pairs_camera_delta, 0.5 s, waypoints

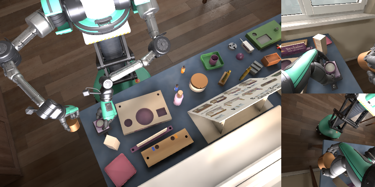R -335 145 953, 11 78 62, 12 -63 77, 51, tips 15 13 124, 24 79 125, 6 81 125, -10 43 56, -22 41 51. L -203 148 1002, -42 60 68, -50 -78 38, 35, tips 15 -13 124, 15 -80 126, 7 -44 71, -10 -40 63, -21 -40 56. Base. Camera 1026, -5 -41 -91

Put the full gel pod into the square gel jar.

R: position x=+0 y=+0 z=+0 grip=-15 thumb thumb_x=+3 thumb_y=+20 thumb_z=-3 index index_x=-1 index_y=-9 index_z=-1 middle middle_x=-1 middle_y=-11 middle_z=-2 ring ring_x=+0 ring_y=+0 ring_z=+0 little little_x=+1 little_y=-1 little_z=+1 | L: position x=+7 y=-18 z=-27 grip=+2 thumb thumb_x=+0 thumb_y=+2 thumb_z=+0 index index_x=+0 index_y=-2 index_z=+0 middle middle_x=+0 middle_y=+0 middle_z=+3 ring ring_x=+0 ring_y=+0 ring_z=+2 little little_x=+0 little_y=+0 little_z=+3 | base forward=+0 left=+0 turn_left=+0.0
